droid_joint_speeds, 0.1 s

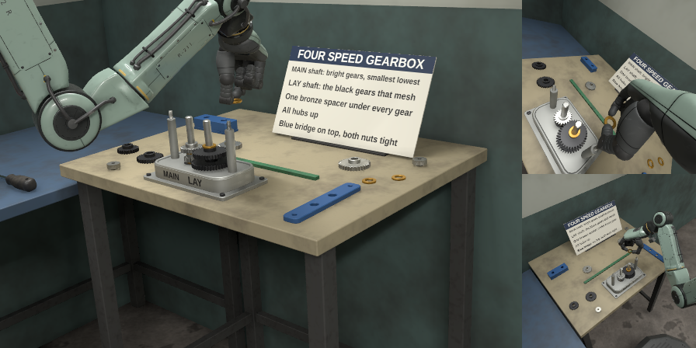R joints 23 12 115 32 -103 -32, 555 -67 164, -6 12 -99, 90 43 0, 11, tips 23 35 129, 24 76 131, 8 54 76, -13 51 67. Torso joints 690. Base. Camera -426 -1104 494, 67 67 -32, 69 -72 -6

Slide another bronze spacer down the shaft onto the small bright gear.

[-0.35, -0.31, 0.37, -0.01, 0.04, 0.21, 1.00, 0.000, 0.000, 0.000, 0.000, 0.000, 0.000, 0.000, 0.000, 0.000, 0.000, 0.000, 0.000, 0.000, 0.000, 0.000, 0.00]
